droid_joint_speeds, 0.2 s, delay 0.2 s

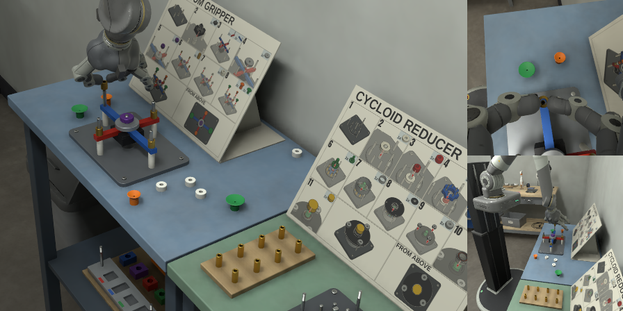R joints -6 40 10 131 67 33 -77, 399 254 127, -11 55 -83, 99 16 -2, 7, tips 0 -18 158, 30 101 173, 0 12 160, -30 101 173. Torso joints 920. Camera 224 -1316 962, 25 80 -55, 96 -27 5

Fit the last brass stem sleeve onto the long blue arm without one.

[0.02, 0.06, 0.02, -0.02, 0.09, -0.05, -0.07, 1.00, 0.000, 0.000, 0.000, 0.000, 0.006, -0.006, 0.000, 0.000, 0.000, 0.000, 0.006, -0.005, 0.000]
